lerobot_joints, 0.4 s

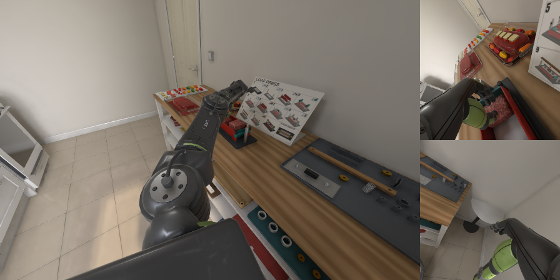R joints 156 72 -91 123 -68 107 -126, 281 -285 365, 0 0 -100, 100 0 0, 96, tips 15 -12 123, 21 106 124, 4 106 125, -13 107 122, -28 104 102. L joints 99 62 -113 23 71 -70 66, 409 805 89, -1 2 -100, 17 -99 -2, 16, tips 15 -31 124, 24 -63 125, 7 -62 125, -10 -40 66, -21 -39 60. Torso joints 395. Base. Head 71 37. Camera 49 84 498, 26 75 -61, 94 -33 0
{"right_j1.pos": 155.5, "right_j2.pos": 72.0, "right_j3.pos": -90.9, "right_j4.pos": 122.7, "right_j5.pos": -67.7, "right_j6.pos": 107.0, "right_j7.pos": -126.1, "right_grip.pos": 100, "right_thumb_x.pos": 15.0, "right_thumb_y.pos": -12.0, "right_thumb_z.pos": 123.1, "right_index_x.pos": 21.1, "right_index_y.pos": 105.6, "right_index_z.pos": 124.2, "right_middle_x.pos": 4.0, "right_middle_y.pos": 106.3, "right_middle_z.pos": 125.3, "right_ring_x.pos": -12.5, "right_ring_y.pos": 106.7, "right_ring_z.pos": 121.6, "right_little_x.pos": -28.1, "right_little_y.pos": 104.4, "right_little_z.pos": 102.2, "left_j1.pos": 98.9, "left_j2.pos": 62.4, "left_j3.pos": -113.5, "left_j4.pos": 23.5, "left_j5.pos": 71.2, "left_j6.pos": -70.2, "left_j7.pos": 66.2, "left_grip.pos": 17, "left_thumb_x.pos": 15.5, "left_thumb_y.pos": -30.9, "left_thumb_z.pos": 124.2, "left_index_x.pos": 23.8, "left_index_y.pos": -62.8, "left_index_z.pos": 124.8, "left_middle_x.pos": 6.6, "left_middle_y.pos": -62.0, "left_middle_z.pos": 125.0, "left_ring_x.pos": -10.0, "left_ring_y.pos": -40.0, "left_ring_z.pos": 66.0, "left_little_x.pos": -21.0, "left_little_y.pos": -39.2, "left_little_z.pos": 59.6, "t1.pos": 394.9, "forward.pos": 0.0, "left.pos": 0.0, "turn_left.pos": 0.0, "pan.pos": 70.9, "tilt.pos": 37.2}

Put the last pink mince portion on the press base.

{"right_j1.pos": 155.5, "right_j2.pos": 72.0, "right_j3.pos": -90.9, "right_j4.pos": 122.7, "right_j5.pos": -67.7, "right_j6.pos": 107.0, "right_j7.pos": -126.1, "right_grip.pos": 100, "right_thumb_x.pos": 14.9, "right_thumb_y.pos": -12.0, "right_thumb_z.pos": 123.1, "right_index_x.pos": 21.1, "right_index_y.pos": 105.6, "right_index_z.pos": 124.3, "right_middle_x.pos": 3.9, "right_middle_y.pos": 106.3, "right_middle_z.pos": 125.3, "right_ring_x.pos": -12.6, "right_ring_y.pos": 106.7, "right_ring_z.pos": 121.6, "right_little_x.pos": -28.2, "right_little_y.pos": 104.3, "right_little_z.pos": 102.2, "left_j1.pos": 101.3, "left_j2.pos": 62.4, "left_j3.pos": -113.3, "left_j4.pos": 23.7, "left_j5.pos": 69.8, "left_j6.pos": -71.9, "left_j7.pos": 65.3, "left_grip.pos": 68, "left_thumb_x.pos": 15.5, "left_thumb_y.pos": -6.0, "left_thumb_z.pos": 124.2, "left_index_x.pos": 23.8, "left_index_y.pos": -86.5, "left_index_z.pos": 124.8, "left_middle_x.pos": 6.7, "left_middle_y.pos": -87.0, "left_middle_z.pos": 125.2, "left_ring_x.pos": -10.7, "left_ring_y.pos": -40.1, "left_ring_z.pos": 66.2, "left_little_x.pos": -21.5, "left_little_y.pos": -39.2, "left_little_z.pos": 60.2, "t1.pos": 394.9, "forward.pos": 0.0, "left.pos": -0.1, "turn_left.pos": 0.0, "pan.pos": 70.8, "tilt.pos": 37.2}
